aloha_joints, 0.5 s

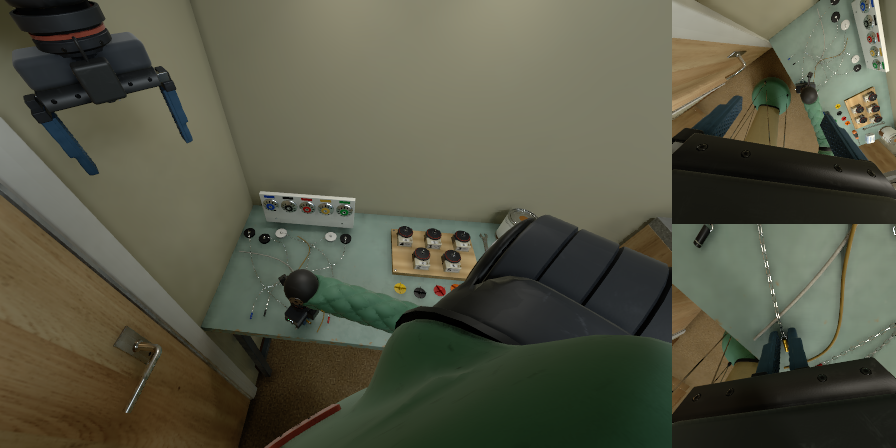R joints -8 30 -27 124 -159 98 19, 453 -200 13, 5 1 -100, 32 -95 0, 12. L joints 158 8 -136 120 153 -52 58, 541 -52 634, 0 0 -100, 0 -100 0, 110. Torso joints 887. Camera 120 -53 845, 52 -42 -75, -63 -78 0
[2.756, 0.140, -2.371, 2.095, 2.671, -0.907, 1.011, 1.00, -0.137, 0.517, -0.471, 2.165, -2.775, 1.718, 0.330, 0.11, 0.887]

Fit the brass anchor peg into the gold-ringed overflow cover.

[2.755, 0.139, -2.370, 2.092, 2.671, -0.908, 1.011, 1.00, -0.139, 0.517, -0.471, 2.162, -2.774, 1.713, 0.329, 0.00, 0.887]
